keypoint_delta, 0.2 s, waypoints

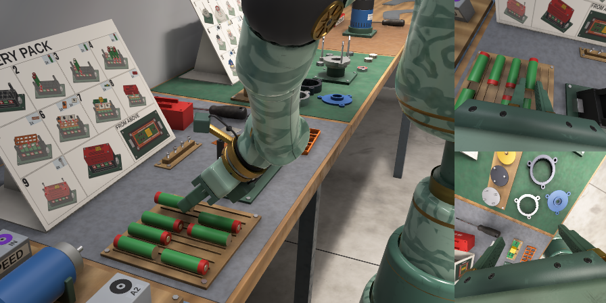R 193 263 1294, 0 100 0, 98 0 20, 110. L -62 429 724, -63 71 31, 45 2 89, 20. Base. Camera 467, 0 42 91, 100 0 0

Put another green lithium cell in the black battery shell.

R499499500501501500501501501 L500417530523530463514511494 B500500500
